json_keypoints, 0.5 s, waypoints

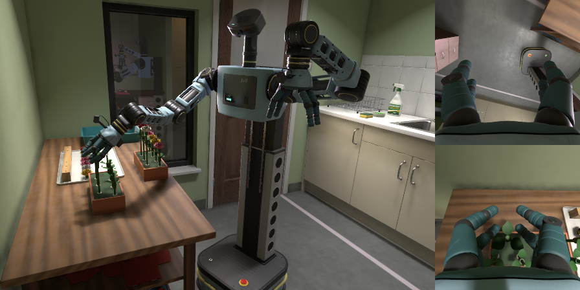R 744 -161 214, 73 -24 -64, -32 -95 0, 28, tips 19 -22 131, 19 22 131, -19 22 131, -19 -22 131. L 406 451 417, 0 0 -100, 0 -100 0, 112, tips 19 66 131, 19 -66 131, -19 -66 131, -19 66 131. Base. Camera 1152 877 578, -69 -66 -29, -70 71 3
{"right": {"points": [656.6, -132.3, 291.5, 751.3, -138.7, 214.3, 736.0, -184.1, 214.1], "thumb": [18.6, -22.3, 130.8], "index": [18.6, 21.9, 130.9], "middle": [-18.6, 21.8, 130.8], "ring": [-18.6, -21.7, 130.7]}, "left": {"points": [406.6, 450.7, 537.3, 406.3, 384.9, 417.3, 406.3, 516.6, 417.3], "thumb": [18.6, 66.1, 131.0], "index": [18.6, -66.1, 131.0], "middle": [-18.6, -66.1, 131.0], "ring": [-18.6, 66.1, 131.0]}, "base": [0.0, 0.0, 0.000]}

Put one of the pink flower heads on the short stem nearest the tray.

{"right": {"points": [650.1, -155.0, 353.3, 741.4, -147.5, 269.8, 725.3, -207.6, 269.9], "thumb": [18.6, -32.3, 130.8], "index": [18.6, 32.4, 130.9], "middle": [-18.6, 32.3, 130.8], "ring": [-18.6, -32.5, 131.1]}, "left": {"points": [405.8, 451.0, 537.3, 405.6, 385.2, 417.3, 405.6, 516.9, 417.4]}, "base": [0.1, -0.2, 0.000]}
